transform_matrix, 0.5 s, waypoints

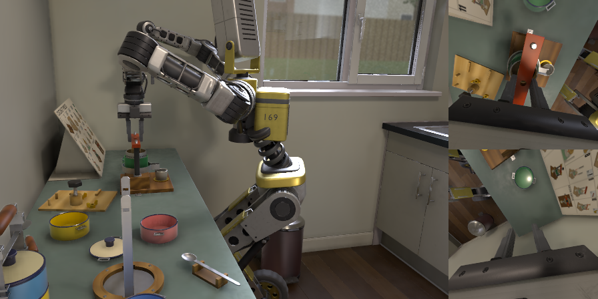R 459 -220 343, 0 0 -100, 99 13 0, 36. L 394 94 172, 0 0 -100, -92 -38 0, 27. Base. Camera -85 1312 465, 13 -96 -25, -99 -14 3
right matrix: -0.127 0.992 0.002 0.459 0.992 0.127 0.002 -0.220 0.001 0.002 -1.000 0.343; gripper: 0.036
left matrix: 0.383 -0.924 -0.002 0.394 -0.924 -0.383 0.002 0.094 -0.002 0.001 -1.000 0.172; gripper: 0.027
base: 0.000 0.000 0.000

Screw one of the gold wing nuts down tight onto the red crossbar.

right matrix: -0.127 0.992 0.002 0.459 0.992 0.127 0.002 -0.220 0.002 0.002 -1.000 0.343
left matrix: 0.383 -0.924 -0.002 0.394 -0.924 -0.383 0.002 0.094 -0.003 0.001 -1.000 0.174; gripper: 0.043
